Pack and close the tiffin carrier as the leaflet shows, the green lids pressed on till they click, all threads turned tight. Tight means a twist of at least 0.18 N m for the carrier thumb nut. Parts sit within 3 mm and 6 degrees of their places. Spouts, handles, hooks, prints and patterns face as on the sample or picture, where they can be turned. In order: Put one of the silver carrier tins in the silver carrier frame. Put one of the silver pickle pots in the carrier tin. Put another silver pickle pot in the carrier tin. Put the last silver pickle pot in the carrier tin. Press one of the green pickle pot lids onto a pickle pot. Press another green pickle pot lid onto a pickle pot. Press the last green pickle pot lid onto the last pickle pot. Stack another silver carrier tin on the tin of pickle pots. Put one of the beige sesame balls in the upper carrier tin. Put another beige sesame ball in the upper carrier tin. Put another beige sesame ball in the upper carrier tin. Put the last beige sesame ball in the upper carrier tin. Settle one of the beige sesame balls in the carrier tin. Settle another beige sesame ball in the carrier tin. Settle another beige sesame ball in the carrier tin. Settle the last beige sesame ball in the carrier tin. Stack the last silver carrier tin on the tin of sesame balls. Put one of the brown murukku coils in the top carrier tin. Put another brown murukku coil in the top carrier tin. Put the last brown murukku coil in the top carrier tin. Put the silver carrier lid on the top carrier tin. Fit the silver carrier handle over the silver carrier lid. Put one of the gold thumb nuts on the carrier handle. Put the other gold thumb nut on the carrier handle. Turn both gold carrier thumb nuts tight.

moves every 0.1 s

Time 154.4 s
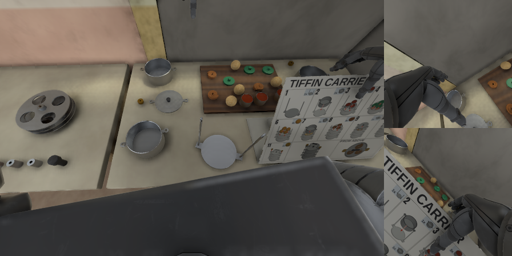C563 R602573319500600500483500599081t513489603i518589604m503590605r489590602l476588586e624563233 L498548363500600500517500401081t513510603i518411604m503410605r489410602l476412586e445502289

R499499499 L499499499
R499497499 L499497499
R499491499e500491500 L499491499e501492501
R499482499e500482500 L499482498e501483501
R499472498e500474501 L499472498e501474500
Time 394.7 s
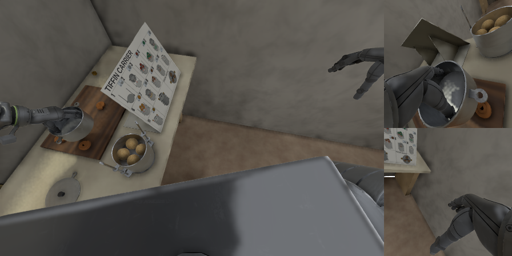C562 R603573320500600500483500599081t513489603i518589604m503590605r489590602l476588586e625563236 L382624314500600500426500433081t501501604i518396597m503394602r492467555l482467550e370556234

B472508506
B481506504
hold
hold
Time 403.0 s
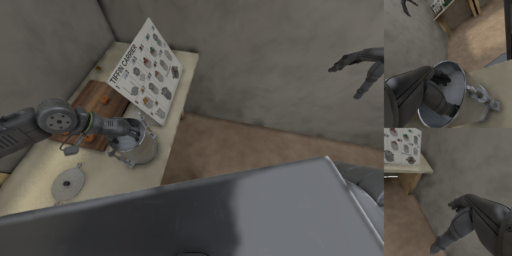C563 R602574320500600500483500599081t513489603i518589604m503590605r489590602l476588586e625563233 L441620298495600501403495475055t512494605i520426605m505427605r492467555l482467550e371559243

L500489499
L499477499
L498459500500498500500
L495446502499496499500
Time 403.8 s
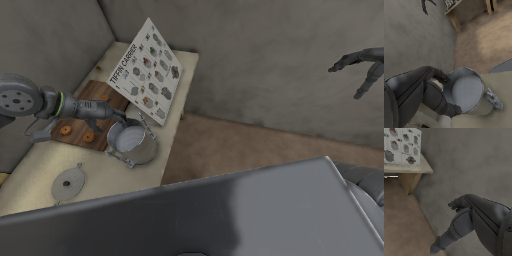C563 R602574320500600500483500599081t513489603i518589604m503590605r489590602l476588586e625563233 L436601302497600498409496458056t513495605i520426605m505426605r492467555l482467550e369554238

L471503518497473497500
L471507518497473497500
L471509517497473497500
L471509518497473497500
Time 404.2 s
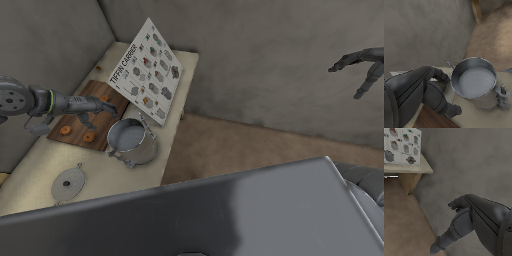C563 R603574320500600500483500599081t513489603i518589604m503590605r489590602l476588586e625563233 L427603308502600494425497434056t513495605i520426605m505426605r492467555l482467550e369554234

L472509519498473497500
L474508520498473497500
L475507522499473497500
L477506524499472497500
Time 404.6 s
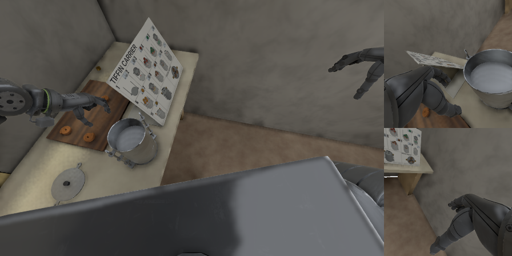C563 R603574320500600500483500599081t513489603i518589604m503590605r489590602l476588586e625563233 L419606314507599492446497416056t513495605i520426605m505426605r492467555l482467550e369554233

L479504526500473496500
L480504527500473496500
L480503527501473496500
L481503527501473496500e500498512
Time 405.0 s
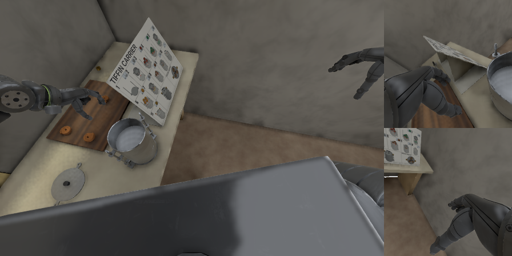C563 R603574320500600500483500599081t513489603i518589604m503590605r489590602l476588586e625563233 L413607323513599495473498404056t513495605i520426605m505426605r492467555l482467550e369555235

L481503528501473496500e501499513
L481503528500473496500
L481503528500472496500
L481503528500472496500
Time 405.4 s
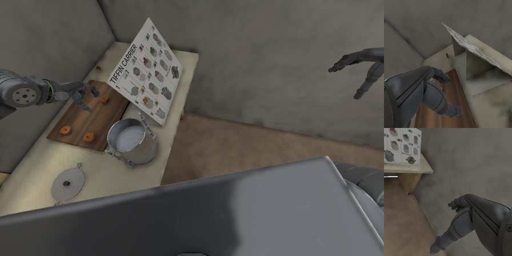C563 R603574320500600500483500599081t513489603i518589604m503590605r489590602l476588586e625563233 L408608332519598499501499400056t513495605i520426605m505426605r492467555l482467550e370555240

L481503527501472496500
L481503527501473496500
L481503527502473497500
L481503527502473497500
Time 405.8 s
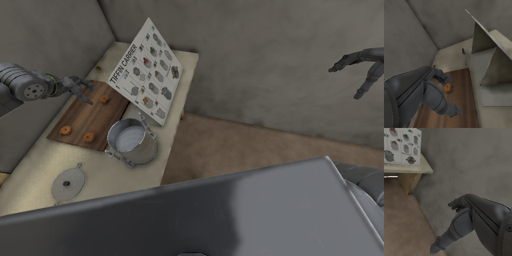C563 R603573320500600500483500599081t513489603i518589604m503590605r489590602l476588586e625563233 L402609341522597505529499404056t513495605i520426605m505426605r492467555l482467550e371556245

L482503528503473497500
L482503527504472497500
L482503527504472498500
L482503527504472498500
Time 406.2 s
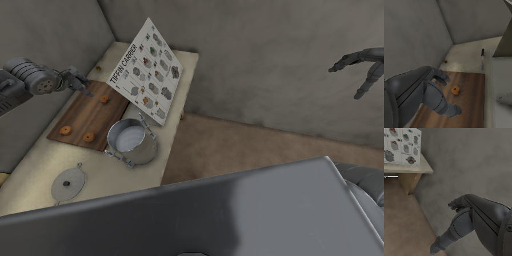C563 R603574320500600500483500599081t513489603i518589604m503590605r489590602l476588586e625563233 L397611350522596515555500417056t513495605i520426605m505426605r492467555l482467550e373558252

L482503527504473498500
L482504527504473498500
L483504527504473498500e513505530
L483504527504473498500
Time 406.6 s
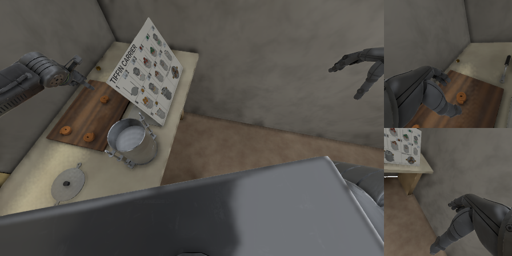C563 R603574320500600500483500599081t513489603i518589604m503590605r489590602l476588586e625563233 L391612358519595524576501436056t513495605i520426605m505426605r492467555l482467550e376561260

L483508528504473498500
L483516527504473498500
L485535522503477498500
L489553517502482498500
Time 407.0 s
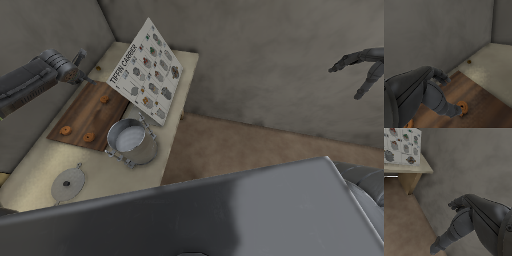C563 R603574320500600500483500599081t513489603i518589604m503590605r489590602l476588586e625563233 L386618367514594532591501458056t513495605i520426605m505426605r492467555l482467550e381563269

L493566510e521528520
L496569504e520529516
L498558500e516524511
L500543498
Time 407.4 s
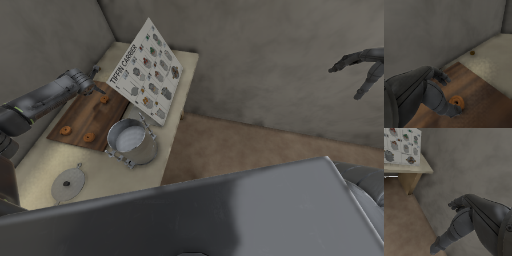C563 R603574320500600500483500599081t513489603i518589604m503590605r489590602l476588586e625563233 L385637369513593533593500464056t513495605i520426605m505426605r492467555l482467550e387572274

L501526498
L500515499
L500508499
L500505499
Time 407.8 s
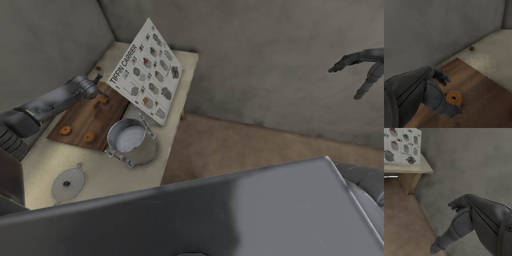C563 R603574320500600500483500599081t513489603i518589604m503590605r489590602l476588586e625563233 L385643369513593533593500464056t513495605i520426605m505426605r492467555l482467550e389575276

hold
hold
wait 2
Lt500501500i499499500m500501500
Lt500504500i498495501m499511497
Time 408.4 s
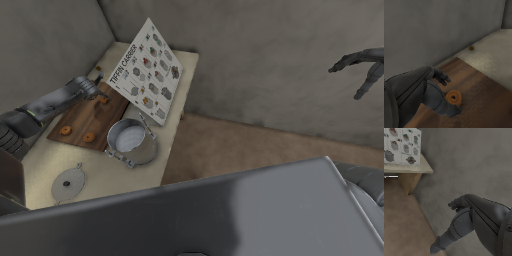C563 R603574320500600500483500599081t513489603i518589604m503590605r489590602l476588586e625563233 L385643369513593533593500464056t513495605i520426605m505427605r492467555l482467550e389575276

Lt500510500i495490500m499529483
Lt500513499i495488499m500533468
Lt500512498i494490498m501525465
hold
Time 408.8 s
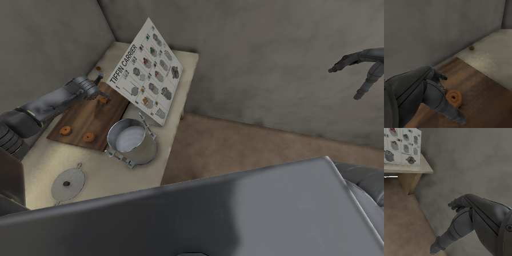C563 R603574320500600500483500599081t513489603i518589604m503590605r489590602l476588586e625563233 L385643369513593533593500464059t512508604i514412604m505462572r492467555l482467550e389575276

Li498498499
Lm500501494
hold
hold
